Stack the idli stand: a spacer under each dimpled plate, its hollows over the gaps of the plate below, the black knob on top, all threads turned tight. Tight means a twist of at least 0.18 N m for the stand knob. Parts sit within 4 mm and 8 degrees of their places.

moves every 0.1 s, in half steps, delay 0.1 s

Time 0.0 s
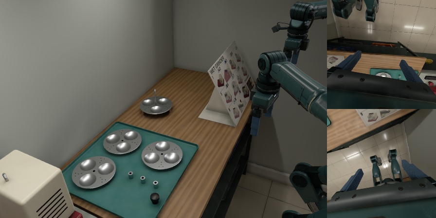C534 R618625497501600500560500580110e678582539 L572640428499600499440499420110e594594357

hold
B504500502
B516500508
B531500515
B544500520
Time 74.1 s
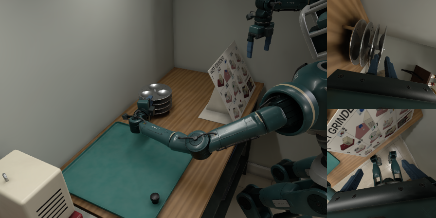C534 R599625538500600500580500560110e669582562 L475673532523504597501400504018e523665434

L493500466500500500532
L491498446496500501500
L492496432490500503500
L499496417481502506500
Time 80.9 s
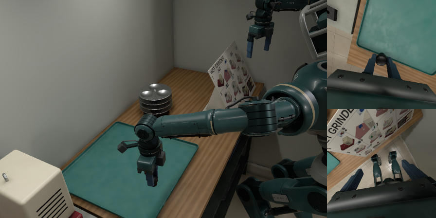C534 R599625538500600500580500560110e669582562 L482675406500600500529500596030e551602387

B500500470
L502500501 B500500455
B500500443
L500500500 B500500435
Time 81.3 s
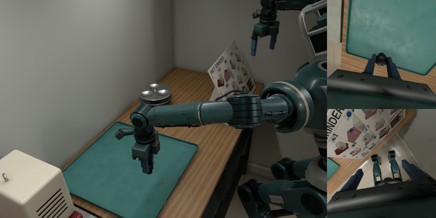C534 R607625543500600500586500551110e677582560 L476676423500600500539500592030e545602395

B500500432
B501500433
B501500438
B500500447
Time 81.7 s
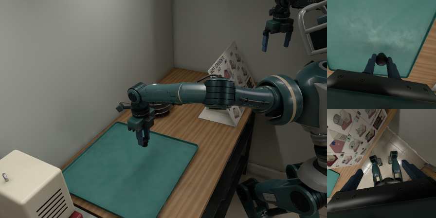C534 R624625550500600499595500533110e695582552 L471676460500600499557501582030e533602417

B500500459
B500500474
B500500489
hold
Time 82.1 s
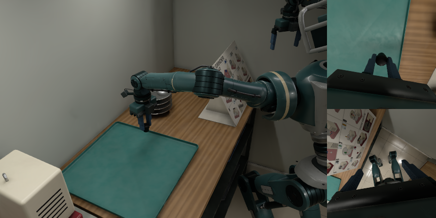C534 R634625552500600499598500522110e707582545 L472676479500600499566501576030e528602433

hold
hold
hold
L502494513500496500500
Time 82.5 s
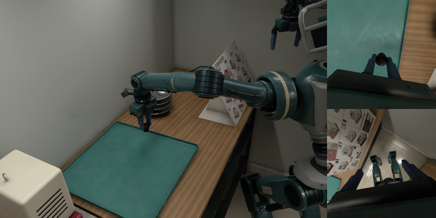C534 R633625552500600499598500522110e707582545 L472676479500600500565501576030e528602433

L504488531500490500500
L507478555500484500500
L506470574500478500500
L509468585500474500500
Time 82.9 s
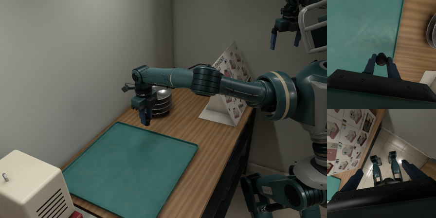C534 R633625552500600500598500522110e707582545 L473672488500600499558501581030e526602436

L511470592502472501500
L509472596502472501500
L509474596500472500500
L509478596502470501500
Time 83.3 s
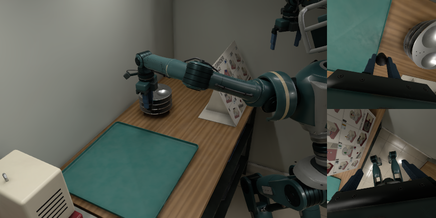C534 R633625552500600500598500522110e707582545 L475665508500600499540501592030e522603448

L511480597502470501500
L511484599502472501500
L511488599502472501500
L511492599502470501500
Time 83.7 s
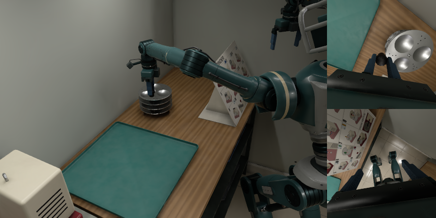C534 R633625552500600500598500522110e707582545 L477661530500600499518501598030e521601467

L511496597502472501500
L511508586502476501500
L507516566502480501500
L504520537
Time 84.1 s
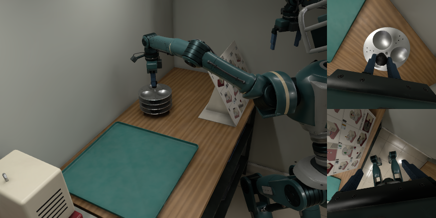C534 R633625552500600500598500522110e707582545 L480662550500600500498500600030e524601488

L501518515500496500500
hold
hold
hold
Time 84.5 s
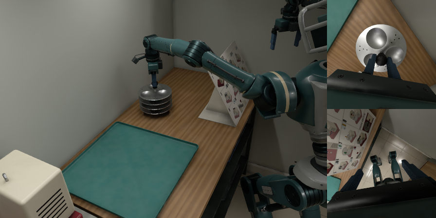C534 R633625552500600499598500522110e707582545 L480665553500600500494500600030e525603493

hold
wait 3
L499504497
L497508497502498501500
L496510499502484501500
